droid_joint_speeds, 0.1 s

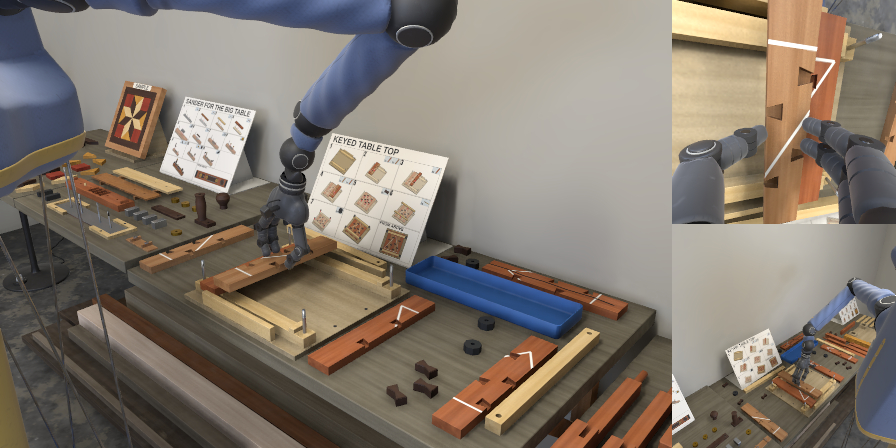R joints 68 77 -109 121 -44 -16 58, 477 -412 98, 8 24 -97, 42 87 25, 43, tips 0 -32 176, 15 33 179, -15 33 178. Torso joints 901. Base. Camera -776 -992 724, 88 31 -37, 32 -95 -2

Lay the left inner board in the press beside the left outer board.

[-0.08, 0.04, -0.01, -0.06, 0.20, 0.08, -0.15, 0.81, 0.000, 0.011, -0.011, 0.000, -0.010, -0.010, 0.000, 0.000, 0.000, -0.001, 0.000, 0.000, 0.00]
